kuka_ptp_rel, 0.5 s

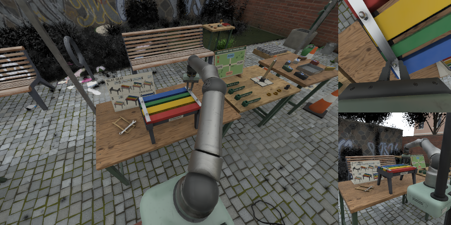R joints 41 65 39 46 -36 78 -168, 668 -320 269, 0 0 -100, 42 91 0, 21. Torso joints 573. Camera 5 121 863, 62 -25 -75, -37 -93 0

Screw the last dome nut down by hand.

PTP_REL {A1 -0.04, A2 0.03, A3 -0.07, A4 -0.12, A5 0.03, A6 0.11, A7 -0.44}
GRIP(0.1)
